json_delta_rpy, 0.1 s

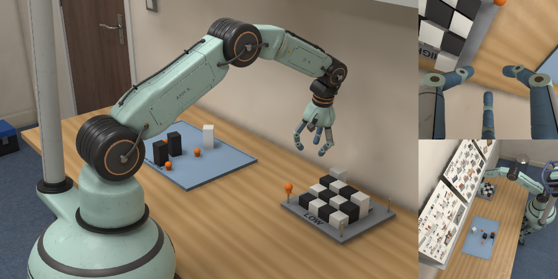R 644 2 153, 0 16 -99, 5 99 16, 53, tips 0 -35 146, 30 17 147, -30 17 147. Base. Camera -470 -981 897, 53 72 -44, 80 -61 -3

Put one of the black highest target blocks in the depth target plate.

{"arm": {"position": {"x": -9.7, "y": 22.2, "z": 0.2}, "rotation": {"roll": -0.6, "pitch": -0.4, "yaw": -0.6}}}
